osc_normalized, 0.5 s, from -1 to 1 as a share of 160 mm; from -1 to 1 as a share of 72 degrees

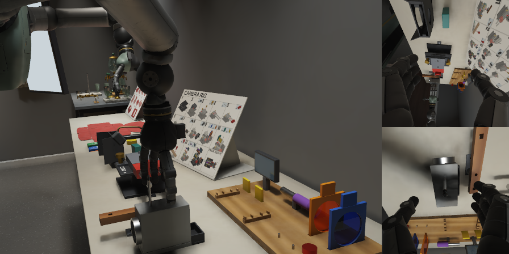R 383 -298 126, 0 1 -100, -2 100 1, 104, tips 0 -62 145, 23 60 147, 0 60 147, -23 59 147. L 458 352 277, 0 -47 -88, 100 1 0, 100, tips 0 60 145, 23 -58 147, 0 -58 147, -23 -57 147. Base. Camera 207 -990 406, 33 92 -21, 94 -35 -5

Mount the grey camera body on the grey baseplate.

[0.001, -0.001, -0.017, 0.000, 0.000, 0.000, -0.42, 0.000, 0.055, 0.001, 0.000, -0.051, 0.001, 0.000, -0.048, 0.001, 0.000, -0.053, 0.000, 0.002, 0.002, 0.001, -0.003, 0.000, 0.000, -0.59, 0.000, 0.000, 0.000, 0.000, 0.000, 0.000, 0.000, 0.000, 0.000, 0.000, 0.000, 0.000, 0.000, 0.000, 0.000]
